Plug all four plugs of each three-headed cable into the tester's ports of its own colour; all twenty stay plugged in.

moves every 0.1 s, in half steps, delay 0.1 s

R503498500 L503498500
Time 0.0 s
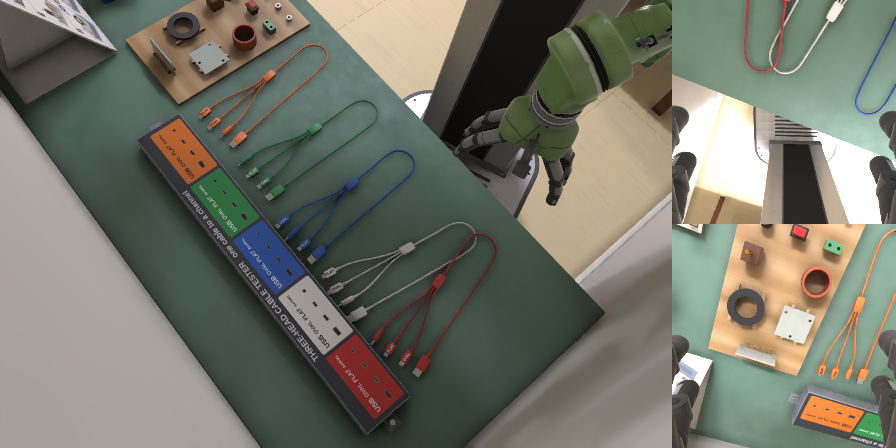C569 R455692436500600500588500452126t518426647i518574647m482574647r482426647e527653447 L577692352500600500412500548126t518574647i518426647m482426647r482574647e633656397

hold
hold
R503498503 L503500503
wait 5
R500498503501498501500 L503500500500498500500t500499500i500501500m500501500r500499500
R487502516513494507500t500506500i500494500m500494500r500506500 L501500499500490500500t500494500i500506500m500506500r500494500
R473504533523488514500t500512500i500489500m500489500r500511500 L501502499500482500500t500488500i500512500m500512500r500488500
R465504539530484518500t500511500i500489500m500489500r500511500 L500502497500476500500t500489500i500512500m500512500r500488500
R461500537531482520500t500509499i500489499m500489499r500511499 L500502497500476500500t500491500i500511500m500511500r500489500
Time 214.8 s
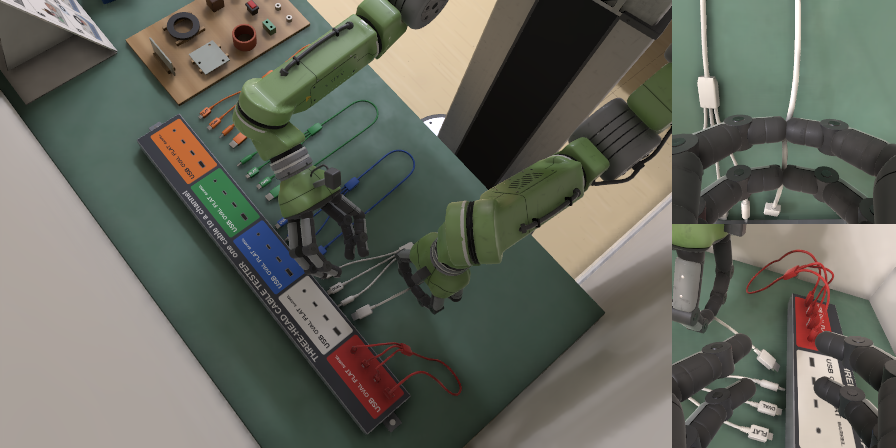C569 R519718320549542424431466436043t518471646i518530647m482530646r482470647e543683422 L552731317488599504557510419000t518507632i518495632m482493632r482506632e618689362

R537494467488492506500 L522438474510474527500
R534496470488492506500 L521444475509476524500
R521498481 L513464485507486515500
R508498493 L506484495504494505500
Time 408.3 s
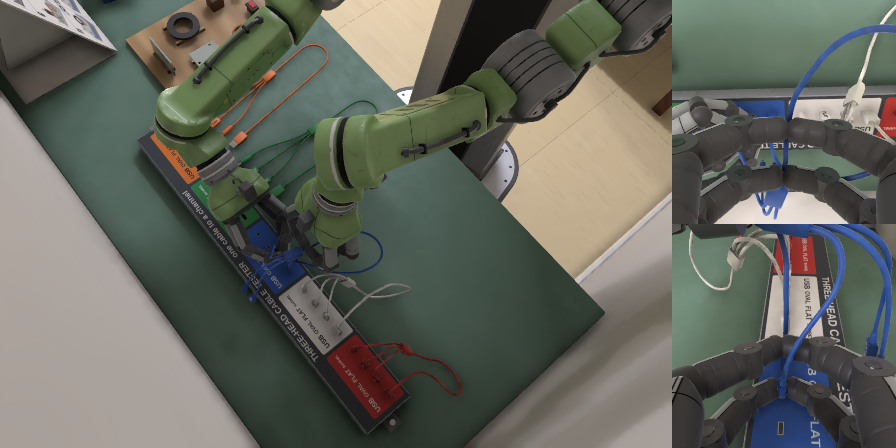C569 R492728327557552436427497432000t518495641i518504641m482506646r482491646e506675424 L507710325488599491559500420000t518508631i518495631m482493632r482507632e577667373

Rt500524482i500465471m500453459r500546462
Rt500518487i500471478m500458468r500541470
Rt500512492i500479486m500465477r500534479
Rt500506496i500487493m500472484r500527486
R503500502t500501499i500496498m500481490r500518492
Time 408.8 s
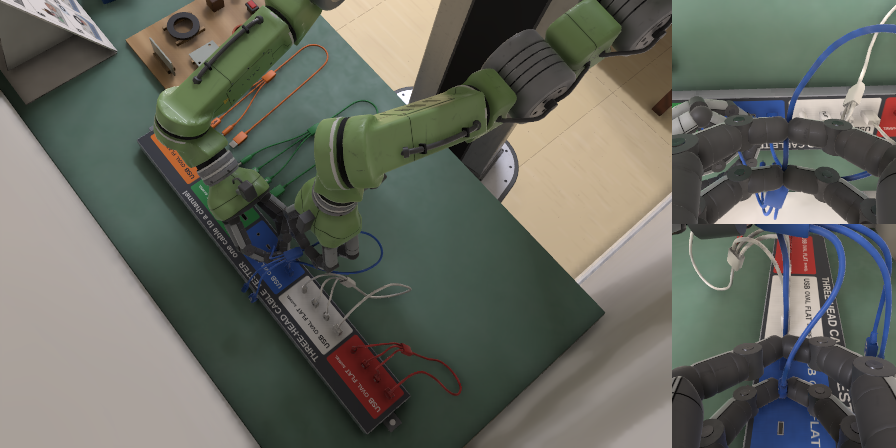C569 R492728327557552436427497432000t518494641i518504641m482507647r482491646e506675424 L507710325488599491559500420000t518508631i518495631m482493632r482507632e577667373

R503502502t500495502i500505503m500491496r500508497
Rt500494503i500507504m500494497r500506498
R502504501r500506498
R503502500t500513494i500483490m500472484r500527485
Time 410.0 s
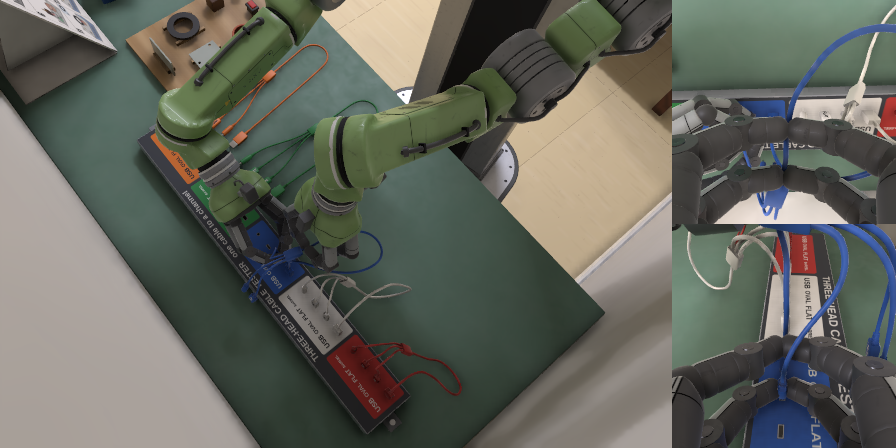C569 R493729327556552436427497432000t518494641i518504641m482507646r482490646e507675423 L507710325488599491559500420000t518508631i518495631m482493632r482507632e576667373

R506500499t500494502i500505503m500492497r500508497
Rt500494503i500507504m500494498r500506498
Rr500506498
Rt500515492i500480488m500470482r500530483
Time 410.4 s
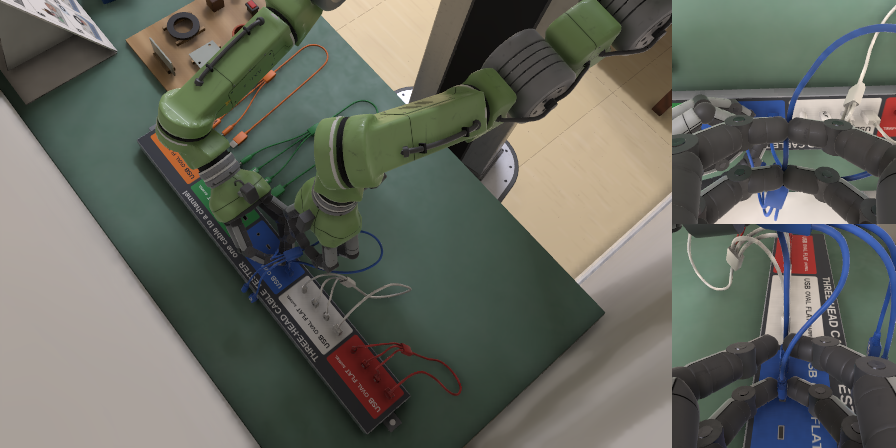C569 R493729327556552436427497432006t518488644i518510645m482508647r482489647e507675423 L507710325488599491559500420000t518508631i518495631m482493632r482507632e576667373

Rt500533478i500458464m500452459r500548461
Rt500538470i500453450m500446442r500554444
Rt500534473i500457455
Rt500529476i500460460m500449448r500551451
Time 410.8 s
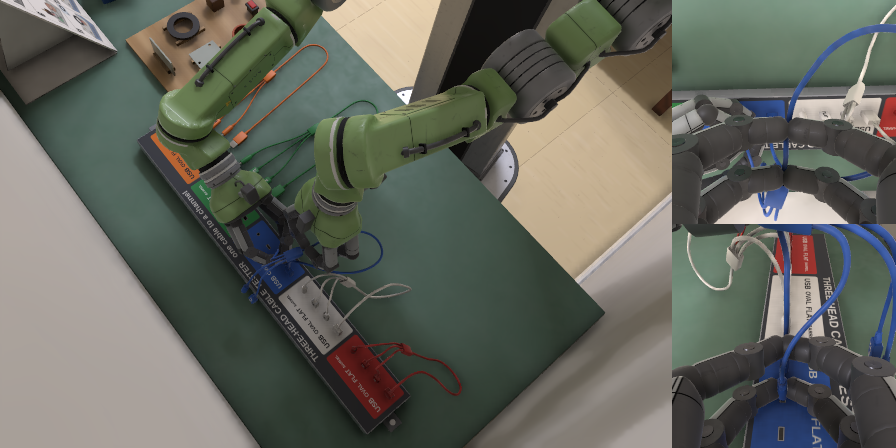C569 R493729327557552436427497432000t518496640i518504641m482506646r482491645e507675423 L507710325488599491559500420000t518508631i518495631m482493632r482507632e577667373

Rt500524481i500465469m500453458r500547461
Rt500518487i500471477m500458467r500541470
Rt500512492i500478485m500464476r500535478
Rt500506496i500486492m500472484r500527486
R503500500t500501499i500494497m500480490r500519491
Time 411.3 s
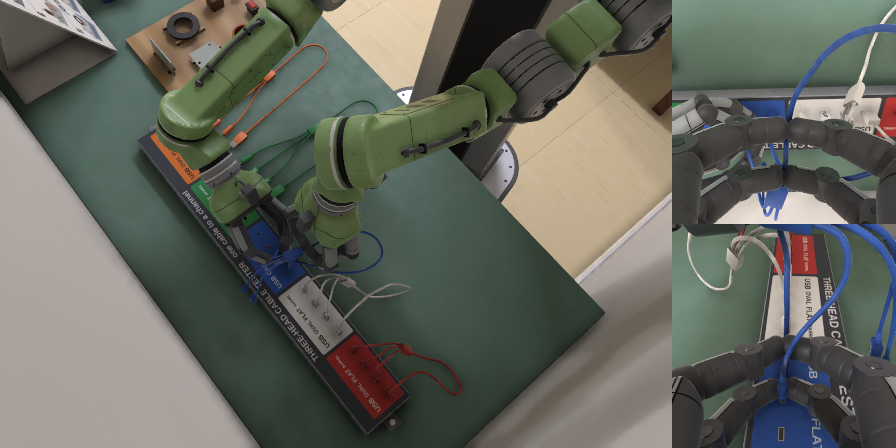C569 R493729327557552436427497432000t518494640i518504641m482507646r482491646e507675423 L507710325488599491559500420000t518508631i518495631m482493632r482507632e577667373

R503504500t500496503i500503503m500490496r500509497
R503506500t500494503i500507504m500494497r500506498
R504508501m500494498
R506508499t500507497i500490495m500480490r500520491
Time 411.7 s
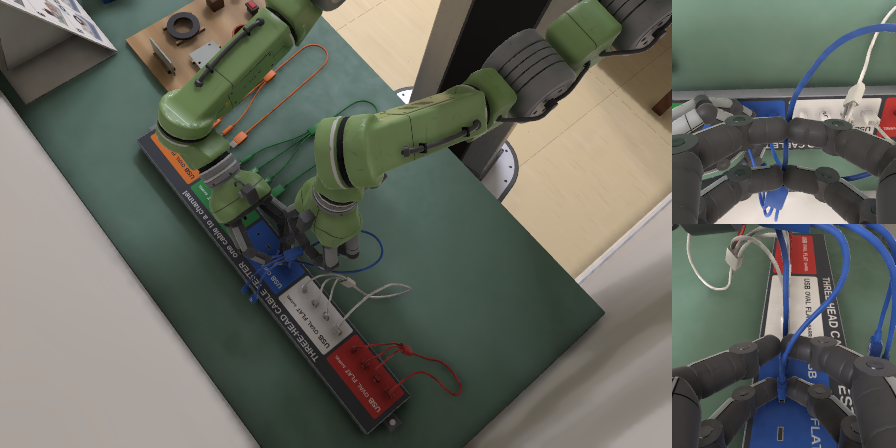C569 R493729327556552436427496432003t518489643i518508644m482508647r482489647e506675423 L507710325488599491559500420000t518508631i518495631m482493632r482507632e576667373

Rt500526484i500465474m500458469r500542471
Rt500538471i500452451m500447444r500554447
Rt500532475i500458458m500448447r500553449
Rt500526481i500464468m500452457r500548459
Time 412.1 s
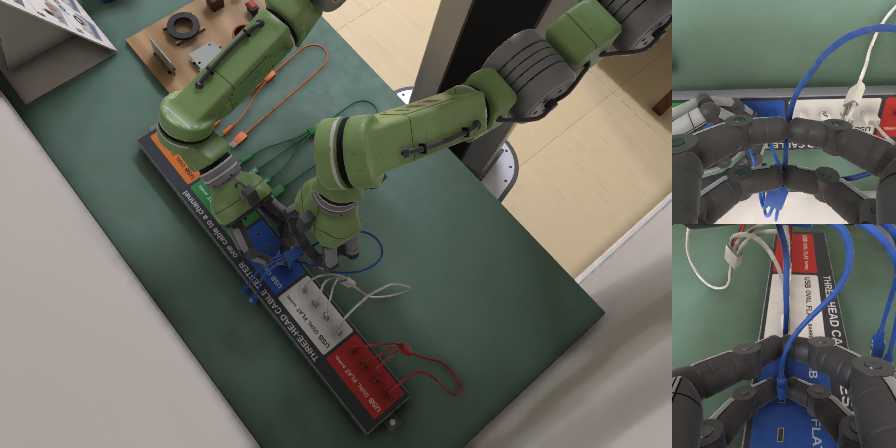C569 R493730326557552436427497432000t518495641i518504642m482506646r482490646e506675423 L507710325488599491559500420000t518508631i518495631m482493632r482507632e576667373

Rt500520486i500469476m500458467r500543468
Rt500514491i500476484m500464475r500536476
Rt500508495i500484491m500471483r500529484
Rt500502499i500493497m500480490r500520491
Rt500496502i500503502m500489496r500511496
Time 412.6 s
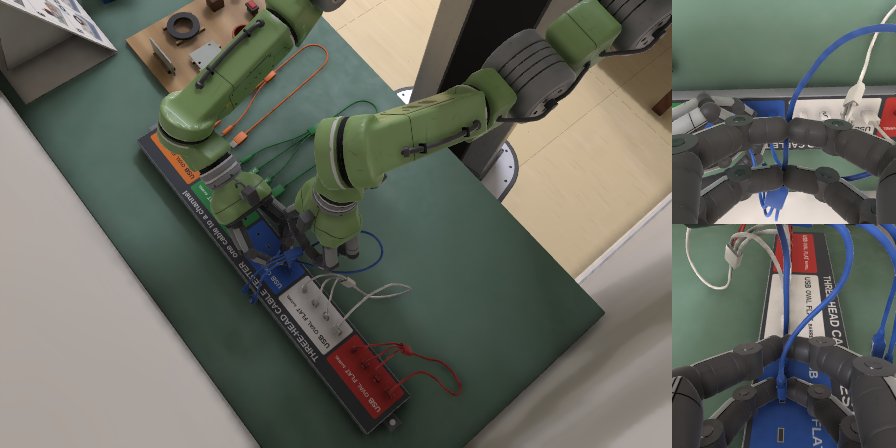C569 R493730326557552436427497432000t518493641i518504642m482506646r482490646e506675423 L507710325488599491559500420000t518508631i518495631m482493632r482507632e576667373

Rt500494503i500507504m500494498r500506498
hold
Rt500498502i500503502
Rt500505499i500494498m500488495r500513495
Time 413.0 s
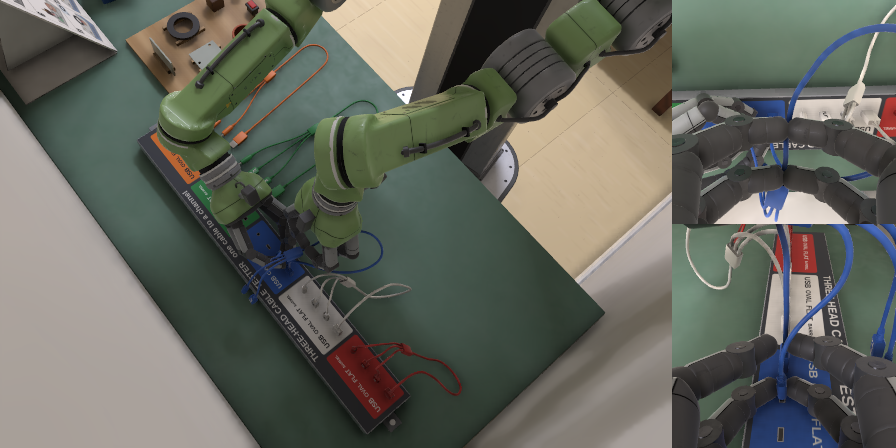C569 R493730326557552436427497432006t518488644i518510646m482507647r482489647e506675423 L507710325488599491559500420000t518508631i518495631m482493632r482507632e576667373

R503506502t500524488i500468479m500464476r500536477
R502510504t500537473i500453456m500449451r500552453
R502510504t500535471i500456453m500447443r500554446
R503508502t500529477i500461463m500451454r500550456
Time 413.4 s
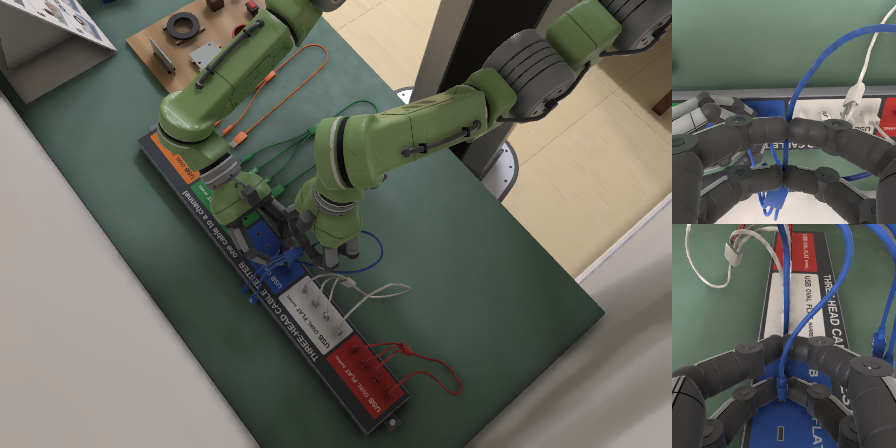C569 R493730327557552436427496432000t518496642i518504643m482506646r482491646e506676423 L507710325488599491559500420000t518508631i518495631m482493632r482507632e576667373

Rt500523483i500466472m500456464r500544466
Rt500516488i500473480m500462472r500538474
Rt500510493i500481487m500469480r500531482
Rt500504497i500489494m500477488r500523489
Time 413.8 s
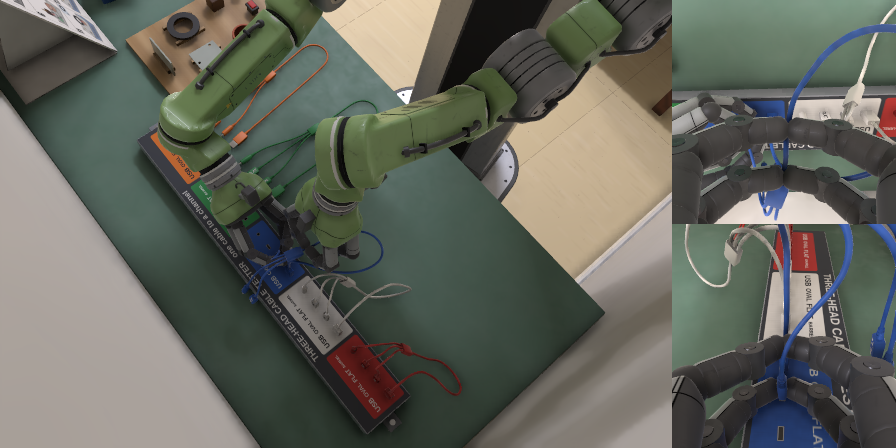C569 R493730327556552436427496432000t518494641i518504642m482506646r482490646e506676423 L507710325488599491559500420000t518508631i518495631m482493632r482507632e576667373

Rt500498500i500499500m500486494r500514494
Rt500493503i500507504m500494498r500506498
Rr500506498
Rt500497502
